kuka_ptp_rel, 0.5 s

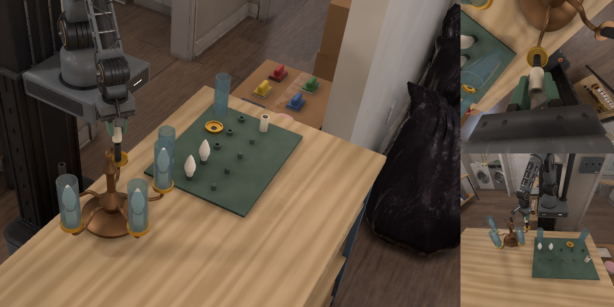R joints 35 11 129 0 39 0, 339 -193 206, 1 0 -100, -57 -82 0, 26. Torso joints 588. Base. Camera 1190 -1239 1259, -33 69 -64, 87 49 9

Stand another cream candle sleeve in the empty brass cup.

PTP_REL {A1 -0.01, A2 1.05, A3 0.22, A4 0.00, A5 -1.26, A6 0.02}
GRIP(21.5)
